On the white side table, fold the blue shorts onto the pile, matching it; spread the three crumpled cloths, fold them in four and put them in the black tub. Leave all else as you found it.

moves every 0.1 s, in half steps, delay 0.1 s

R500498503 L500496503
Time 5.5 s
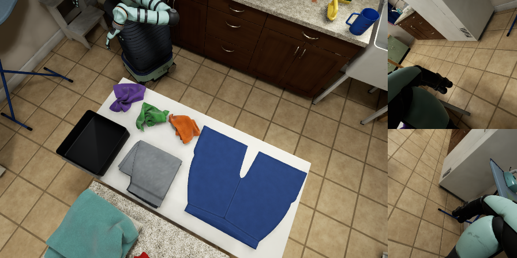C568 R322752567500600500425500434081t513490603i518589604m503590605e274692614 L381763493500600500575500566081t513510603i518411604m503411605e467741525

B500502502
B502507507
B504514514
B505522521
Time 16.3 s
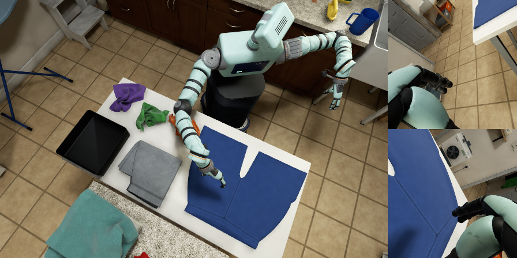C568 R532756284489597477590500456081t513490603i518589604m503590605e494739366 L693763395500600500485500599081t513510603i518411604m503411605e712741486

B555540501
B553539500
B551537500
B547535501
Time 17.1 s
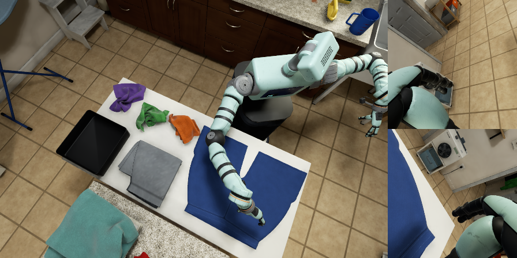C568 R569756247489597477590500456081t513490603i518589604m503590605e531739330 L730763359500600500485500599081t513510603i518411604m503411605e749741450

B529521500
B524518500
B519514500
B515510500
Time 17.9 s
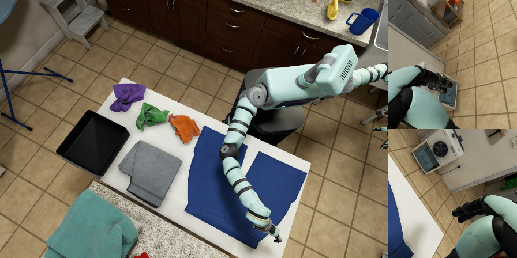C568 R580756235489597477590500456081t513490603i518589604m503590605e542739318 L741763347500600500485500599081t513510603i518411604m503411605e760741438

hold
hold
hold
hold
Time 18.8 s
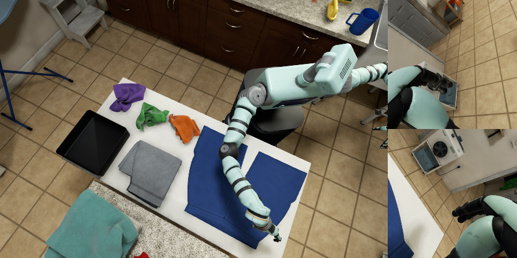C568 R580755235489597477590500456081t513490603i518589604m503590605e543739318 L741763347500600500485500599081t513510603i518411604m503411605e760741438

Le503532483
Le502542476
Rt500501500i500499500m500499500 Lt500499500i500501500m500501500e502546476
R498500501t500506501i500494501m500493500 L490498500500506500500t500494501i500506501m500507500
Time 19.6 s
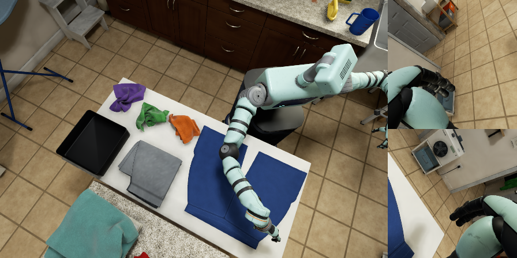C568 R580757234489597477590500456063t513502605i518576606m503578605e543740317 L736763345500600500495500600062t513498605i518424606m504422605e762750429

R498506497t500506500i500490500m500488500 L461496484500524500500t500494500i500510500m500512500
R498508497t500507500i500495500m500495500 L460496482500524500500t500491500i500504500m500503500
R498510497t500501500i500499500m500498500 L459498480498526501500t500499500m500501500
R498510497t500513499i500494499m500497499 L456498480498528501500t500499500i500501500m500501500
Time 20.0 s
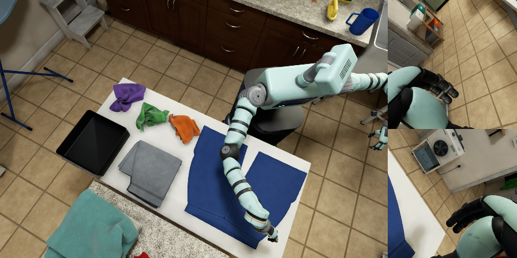C568 R580759233489597477590500456043t513511605i518566606m504567605e544740317 L728763341500600501513499599043t513488605i518434606m504432605e764746423

R498510497t500502500i500498500m500498500 L453496480498528501500t501485498i500512498m500508499
R499512496t500509499i500493499m500496499 L453496480498528501500t500497500i500502500m500503500e506478461
R499512496t500497500i500502500m500499500 L453498480500530500500t500499500e506476456
R498512497i500502500 L452498478500532500500
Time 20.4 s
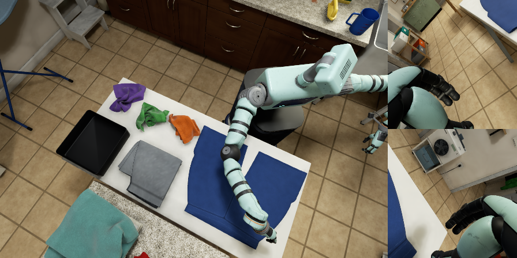C568 R580763231489597477590500456033t513518604i518562605m504564605e546741317 L718763335500600500534500594031t513481604i518439605m504437605e765740414

R496514495 L449498478498532501500
R496512495e510502497 L450496479498532501500e500476448
R498512497e512504496 L450498479498534501500e498496440
R500514497 L450498479500534503500e495514432
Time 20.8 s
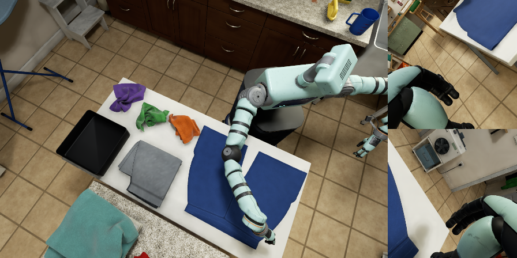C568 R579766230489597477590500456037t513514604i518565605m504564605e547743316 L707764330501600500556499583037t513485604i518435606m504435605e765735403

R500514497 L450498479500534503500
R498514497 L449498478498534501500
R498514497 L448500479500534500500
R499516498 L449500480500534500500
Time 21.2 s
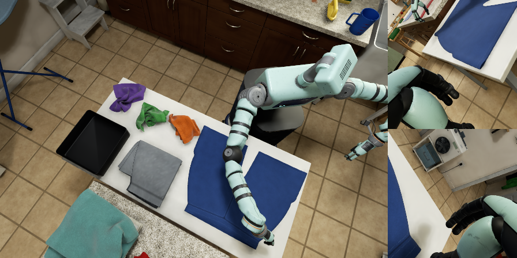C568 R580770228489597477590500456037t513514604i518565605m504564605e548744316 L696764325500600500576500566037t513485604i518435606m504435605e763741387

R499516498 L449498480498534501500
R500514500 L450498479498534501500
R498514501 L452500481500534500500
R497514500 L453500482500534500500
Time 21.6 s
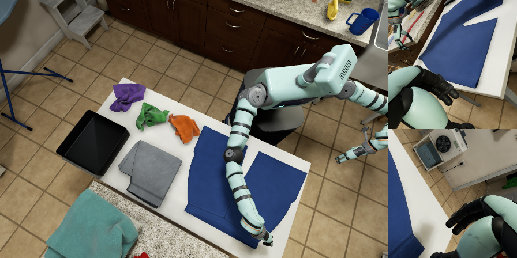C568 R580774227489597477590500456037t513514604i518565605m504564605e549746316 L685765320500600500590500544037t513485604i518435606m504435605e756747372

R499514498 L453500482498534501500
R500514500 L455500483498534501500
R500514500 L455502483498532501500
R500512500 L457506484500530500500
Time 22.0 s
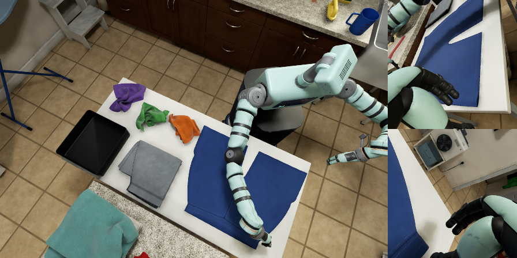C568 R579779226489597477590500456037t513514604i518565605m504564605e551747315 L674766315500600500599500516037t513485604i518435606m504435605e748750359

R500512503 L459512485500530500500
R500512503 L461518487498530501500
R501512502 L462524488498530501500
R501512502 L465528489500528500500
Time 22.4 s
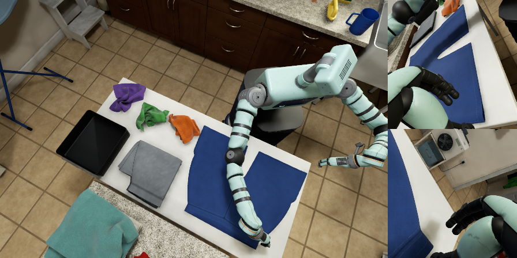C568 R579782226489597477590500456037t513514604i518565605m504564605e552748315 L666769312500600500600500495037t513485604i518435606m504435605e739754351

R500510503 L467532489500526500500
R500510503 L467532489498524501500e454530477
R500510503 L470532489498524501500
R500508503 L473532493500524500500
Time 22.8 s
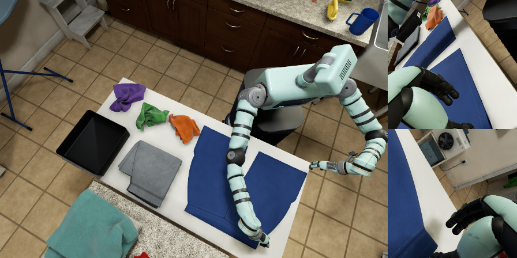C568 R579785225489597477590500456037t513514604i518565605m504564605e553749315 L659777309500600500597500475037t513485604i518435606m504435605e730759346

R501508504 L475530493499522498500
R501506504 L478526494497518500500
R501506504 L479522495498518501500
L486514498500512500500
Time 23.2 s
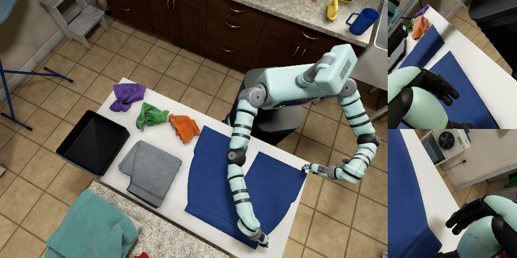C568 R579788225489597477590500456037t513514604i518565605m504564605e553750315 L652785307500600500591500458037t513485604i518435606m504435605e722762342

L494504499
R502496506
hold
hold
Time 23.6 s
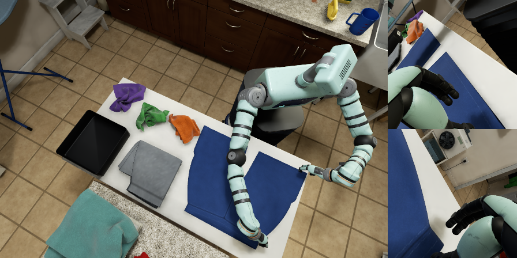C568 R579788225489597477590500456037t513514604i518565605m504564605e553750315 L652785306500600500590500456037t513485604i518435606m504435605e721762342

hold
hold
R505494506 L502494503
hold
hold
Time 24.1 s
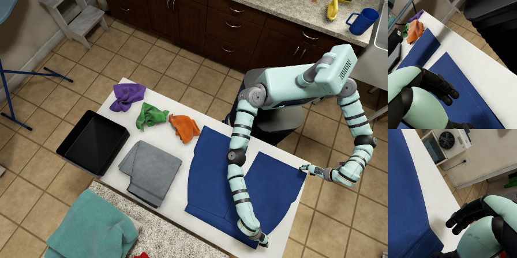C568 R579788225489597477590500456037t513514604i518565605m504564605e553750315 L652785306500600500590500457037t513485604i518435606m504435605e721762342

hold
R500504503 L498506501
R498512501 L497516500
R500516500 L496522498
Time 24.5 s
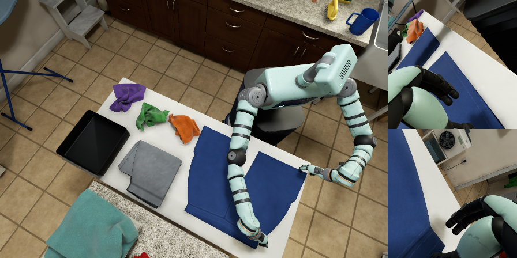C568 R579790225489597477590500456037t513514604i518565605m504564605e554750315 L651787306500600500590500457037t513485604i518435606m504435605e721763342

R498520501 L495526496
R500522503 L498528497
R501522504 L499528498
R501520504 L498528501
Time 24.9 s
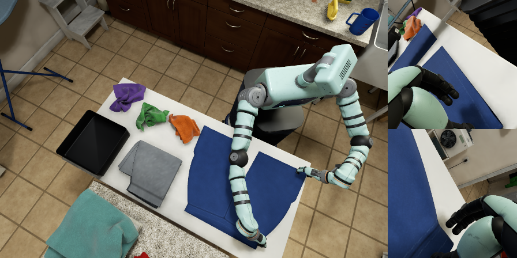C568 R579795224489597477590500456037t513514604i518565605m504564605e557751315 L651794305500600500590500457037t513485604i518435606m504435605e719766343

R502520506 L500528503
R502518506 L501524502
R500514507 L501518502
R500506507 L502510503
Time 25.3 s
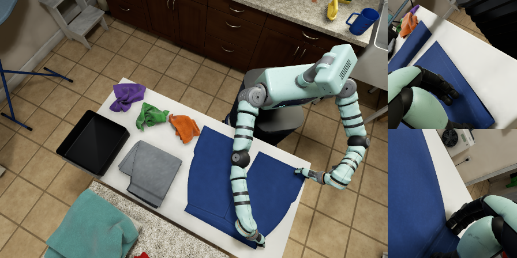C568 R579800224489597477590499456037t513514604i518564605m504564605e559752315 L651799305500600500590500457037t513485604i518435606m504435605e718770344

hold
hold
hold
hold
R497502507t500503500i501498500m500498500 L497498502t500498500i500503500m500503500
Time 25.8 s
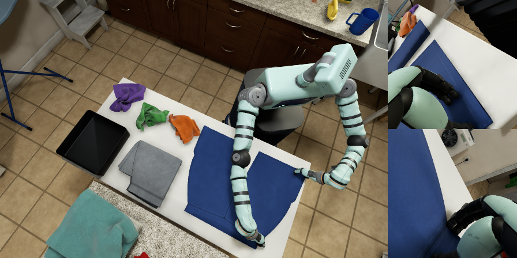C568 R579800224489597476590499456038t512514604i517564605m504564605e559752314 L651800305500600500590500457038t513485604i518435606m504435605e718770345

R496502508t500505500i501496500m500496500 L495498504t500495500i500505500m500505500
R494502509 L495498504i500505500m500505500
R494502509t500505500m500496500 L495498504t500495500i500506500m500505500
R494502509i500496500m500496500 L497498502t500496500i500506500m500505500
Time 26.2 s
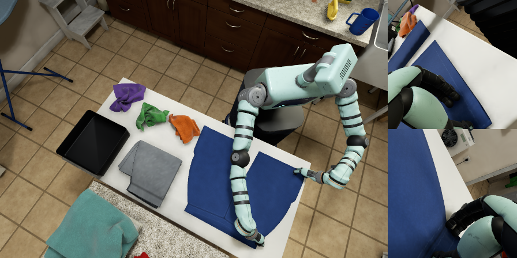C568 R578800224489597476590499456031t512517604i518563605m504560605e558753315 L650800306500600500590500457028t513481605i518440606m504440605e718770344

R494502509t501504500i500496500m500496500 L497498502t500496500i500506500m500505500
R494502509t501504500m500496500 L497498502t500495500i500506500m500505500
R494502509t501504500i500496500m500496500 L495498504t500495500i500507500m500505500
R494502509t500504500i500496500m500496500 Lt500495500i500507500m500505500
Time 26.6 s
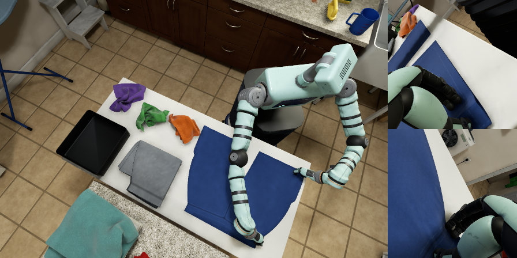C568 R577800225489597476590499456025t512521604i518561605m504556605e556754316 L649800306500600500590500457019t513477605i518446606m504446605e717770344

R493502507t500504500i500496500m500496500 L498498504t500495500i500508500m500505500
R493502507t500504500i500495500m500496500 L495500504t500494500i500508499m500505500
R493502507t501504500m500496500 L495500504t500494500i500509499m500506500
R493502507t501504500i500495500m500495500 L495500504t500493500i500508499m500506500
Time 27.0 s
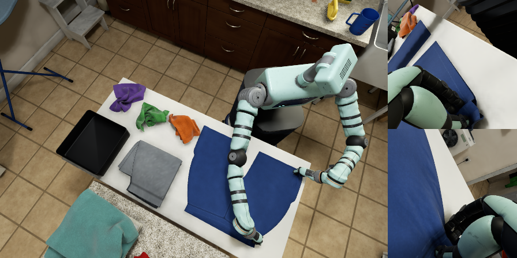C568 R577800225489597476590499456017t512525604i517558605m504552605e555754316 L648800306500600500590500457008t512473605i518454606m504451606e717771344

R493502507t501504500i500494500m500495500 Lt500493499i500507498m500506499
Rt500505500m500495500 L497500502t501497499i500507498m500506499
Rt500505500i500494500m500495500 Lm500506500
Rt500506500i500493500m500494500 L500500503
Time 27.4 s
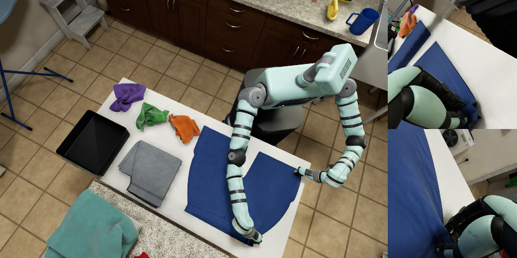C568 R576800225489597476590499456011t512527605i517555606m504548606e554755316 L647800307500600500590500457001t512472605i519458605m503458605e717771344

Rt500507499i500493499m500493499 Lt501496499i499502499m500500499
Rt500503499i501493499m500494499 Lt502480494i498510496m500504497
Rt502519494i500487496m500492496 Lt504467485i497519490m501508494
Rt504533485i499479491m501487493 Lt506459476i496525485m501512493
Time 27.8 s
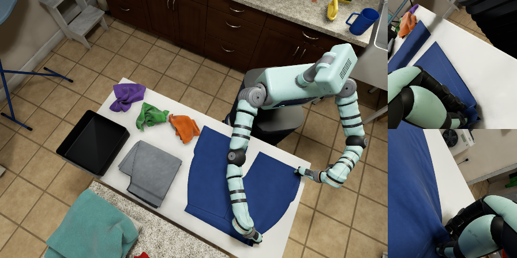C568 R576799225489597476590499456006t513528605i518549606m503546607e554754316 L647800307500600500590500457000t512470605i518460605m502461604e717771344

Rt506542475i498473485m501484490 Li496525484
Ri498476486m501485491 Lt507460476i496525484
hold
Rt505538476 Lm501512493
Ri498477487 L500498500
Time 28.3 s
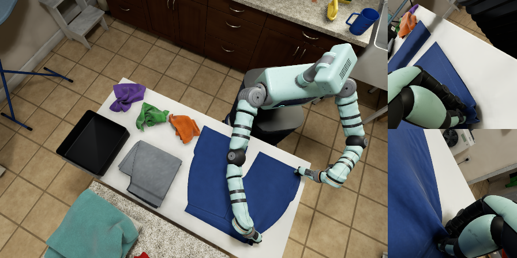C568 R576800226489597477590499456001t514532605i518546605m504546606e554754316 L647800307500600500590500457000t512469605i518459605m504460605e717771344

R499498506m500484491 L498490501
R496494505 L497484502
R496490505 L496478505
R497484507m501483490 L495474506
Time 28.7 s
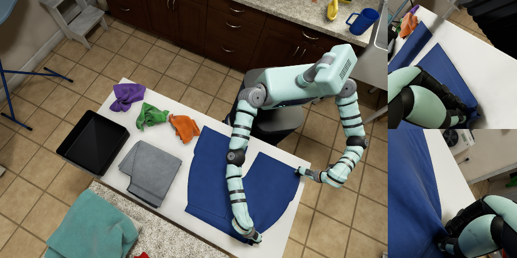C568 R575799225489597477590500456001t513532605i518546605m504546606e553754316 L647797307500600500590500457000t512469605i518459605m504460605e717769343

R497482507 L492472506
R496480508 L490470507e491492491
R496480508 L490468510
R496480508 L487464509
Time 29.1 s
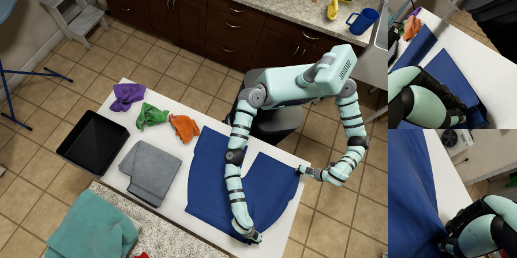C568 R574796226489597477590500456001t513532605i518546605m503546606e551754317 L644791308500600500590500457000t512469605i518459605m504460605e716767342

R497478507 L487462509
R496478508 L485460511
R494476509 L482456513
R493476507 L478454514
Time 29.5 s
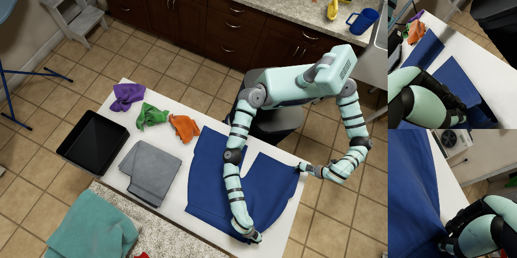C568 R573792227489597477590500456001t513532605i518546605m503546606e549753317 L641783310500600500590500457000t512469605i518459605m504460605e715761339

R493474507 L475450513
R491474509 L473448514
R490476510 L471448518
R491476509 L470448519
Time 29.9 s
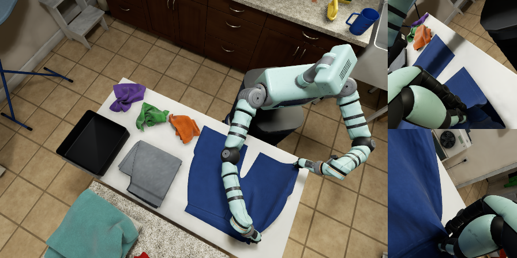C568 R571787228489597477590500456001t513532605i518546605m503546606e546752318 L635772312500600500590500457000t512469605i518459605m504460605e712754335

R491476509 L468452518
R490478510 L468456518
R491480511 L470460519
R490480510 L470462519
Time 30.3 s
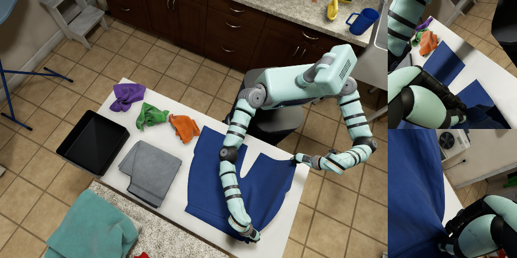C568 R569783229489597477590500456001t513532605i518546605m503546606e544751319 L627763316501600500590499457000t512469605i518459605m504460605e707747332

R491480509 L468464518e471486491
R491482509 L470468517
R491484509 L473472517
R491484509e496488501 L475474516
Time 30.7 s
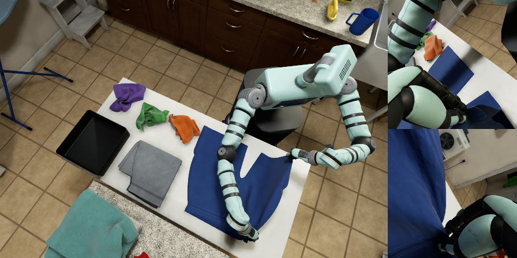C568 R566779230489597477590500456001t513532605i518546605m503546606e541750320 L620756320501600500590500457000t512469605i518459605m504460605e701743330

R491486509 L475476516
R491486509 L476478518
R491488509 L479480515
R496490508 L484484512
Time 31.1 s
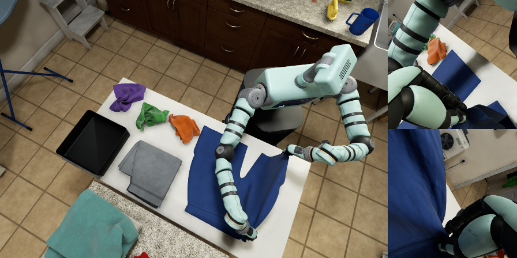C568 R564778231489597477590500456001t513532605i518546605m503546606e539748320 L615752322501600500590500457000t512469605i518459605m504460605e697739330

hold
L500496503
R502496503
hold
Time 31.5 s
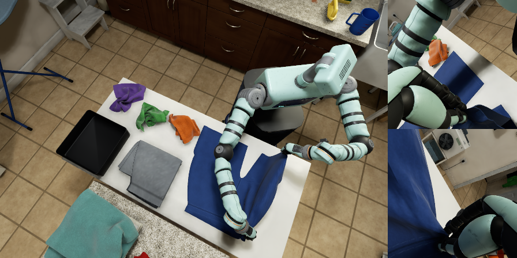C568 R564777231489597477590500456001t513532605i518546605m503546606e539748321 L614751323500600500590500457000t512468605i518459605m504460605e696739329

hold
hold
B499498500
B494491500
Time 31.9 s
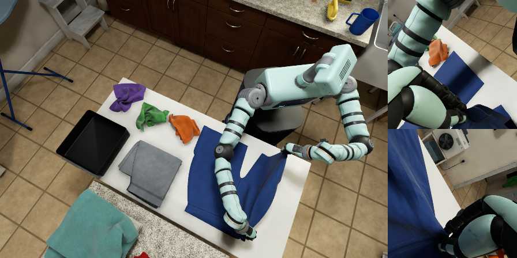C568 R564777231489597477590500456001t513532605i518546605m503546606e538748321 L613751323500600500590500457000t512468605i518459605m504460605e695739329

B486480501
B478469501
B473460501
B469454501
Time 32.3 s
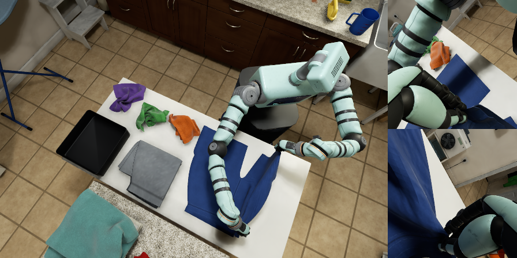C568 R551777238489597477590500456001t513532605i518546605m503546606e524748327 L601751329500600500590500457000t512468605i518459605m504460605e682738336

R497498502 B467451501
B467452501
B470456501
B475463500
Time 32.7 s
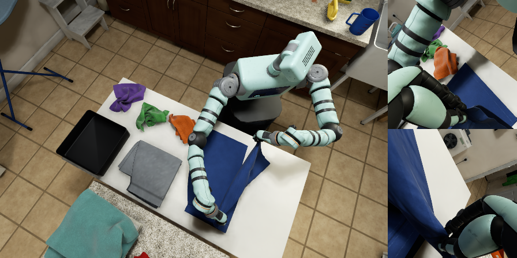C568 R528777248489597477590499457001t513532605i518546605m503546606e503748337 L577751340501600500590500457000t512468605i518459605m504460605e660739347

B481472500
B489484500
hold
hold
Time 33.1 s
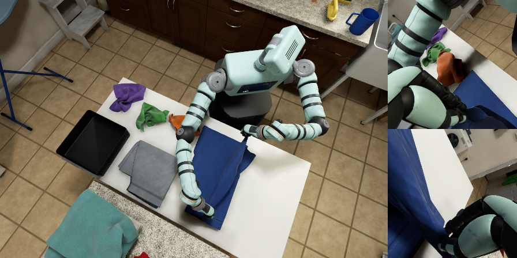C568 R519777253489597477590499457001t513532605i518546605m503546606e495748341 L568751344501600500590499457000t512468605i518459605m504460605e651739351

hold
hold
hold
hold
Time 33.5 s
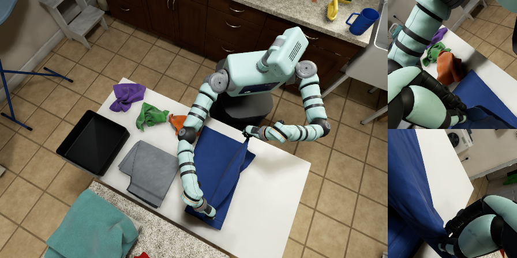C568 R519777252489597477590500456001t513532605i518546605m503546606e494748341 L569751344500600500590500457000t512468605i518459605m504460605e651738351

hold
hold
hold
hold
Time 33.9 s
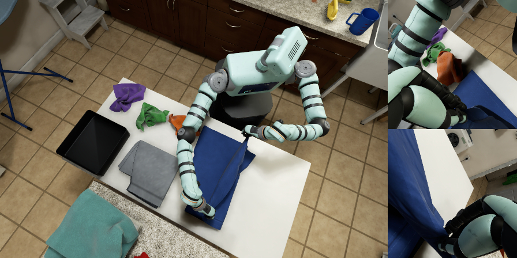C568 R520777252489597477590500457001t513532605i518546605m503546606e494748341 L569751344500600500590500457000t512468605i518459605m504460605e651739351

hold
hold
hold
hold
R499498506499500498500 L489504508
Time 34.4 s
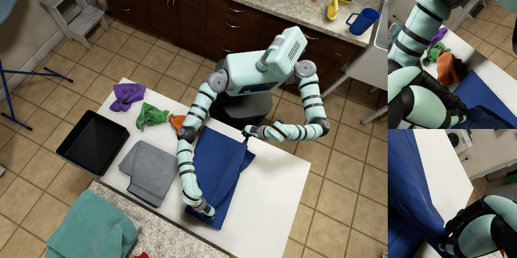C568 R520777252489597477590500457001t513532605i518546605m503546606e494748341 L569751344500600500590500457000t512468605i518459605m504460605e651739351

R494502509496500495500 L473510517
R490504510497500492500 L464514521499500498500
R490506510497500492500 L462518523
R490508510494500492500 L460522524499500498500
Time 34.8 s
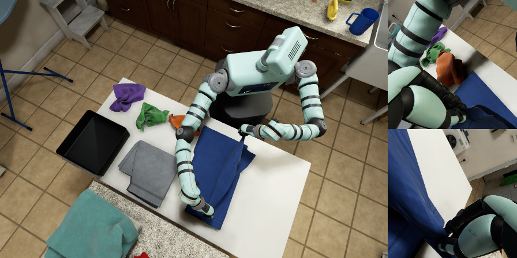C568 R518779253494597475590495457001t513532605i518546605m503546606e491751343 L562755347501600500590499457000t512468605i518459605m504460605e645740351

R490508510493500490500 L459526525499502498500i495526483
R490510510495500489500 L458530523
R490512510496500491500 L458532523497500500500
R490512510495500489500 L459534525497500500500m501513492
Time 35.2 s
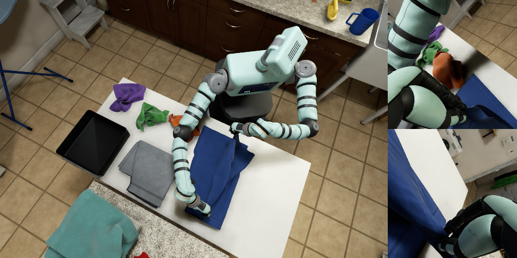C568 R516782254500596471589487457001t513532605i518546605m503546606e488755347 L553761351503600499590497457000t512468605i519459605m504460605e637743351

R490512510495500489500 L459538525499500498500t506461476
R491514509495500489500 L459544525499500498500
R491516509495500489500 L460548524498500497500
R491516509495500489500 L463550524
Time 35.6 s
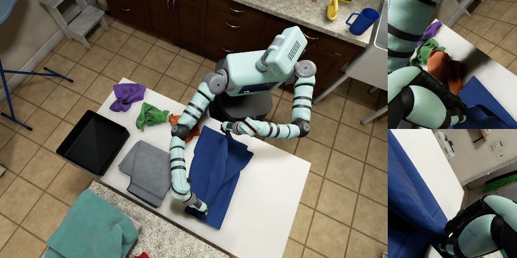C568 R514786256508594468588478458001t513532605i518546605m503546607e485759350 L544771356504600498590495456000t512468605i519459605m504461605e629748353

R491516509495500489500 L466550522497500500500
R493516507495500489500 L472548520497500500500
R495514506495500489500 L476544518499500498500e480510507
R495514506496500491500 L481540514499500498500e485496503
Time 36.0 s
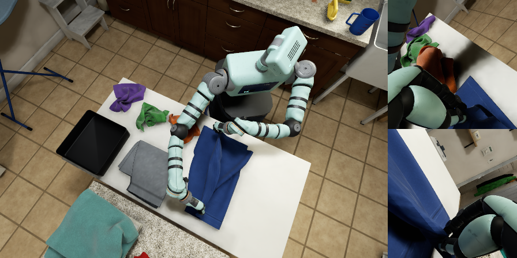C568 R512790257516592464586469459001t513532605i518546605m503546607e485764352 L536783360506600497590493456000t512468605i519459605m504461605e624753356

R495514506496500491500 L483538510e487492502
R496512505494502492500 L485534511e487492502
R499512506494502492500 L489530508499500498500e488492501
R499510506497500492500 L490526507e490494503
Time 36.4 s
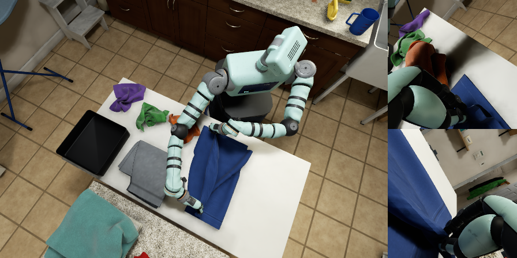C568 R511793257522589460583462459001t513532605i518546605m503546607e485768354 L532791362507600497590492456000t512468605i519459605m504461605e621751356

R498508504498500494500 L495522506e492500503
R500502503498500497500 L498510504
hold
hold
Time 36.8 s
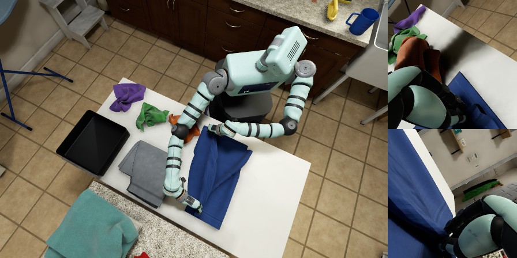C568 R510796257525588459581458460001t513532605i518546605m503546607e485769355 L531796363508600497590491456000t512468605i519459605m504461605e620750356

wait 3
R502494503
R504494502
hold
hold
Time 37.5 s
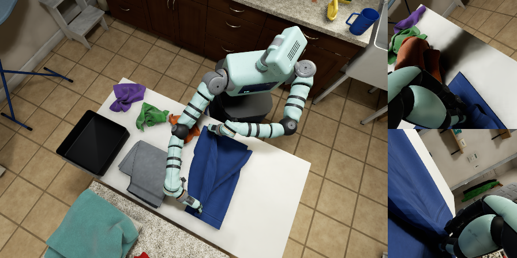C568 R510796257525588459582458460001t513532605i518546605m503546607e485769355 L531795363508600496590491456000t512468605i519459605m504461605e620750356

hold
R500496503t505534480i498480489m502486491 L501498504t505465480i496523487m501509494
Rt502516492i499494496m501498496 Lt503483492i498506496m500496498e496488498
R501494504t500492499i500511500m501513499 L498496504t501508499i500486500m500481501
R499494506t500483500i500517500m502517499 Lt501517500i500479500m500477501e496484498
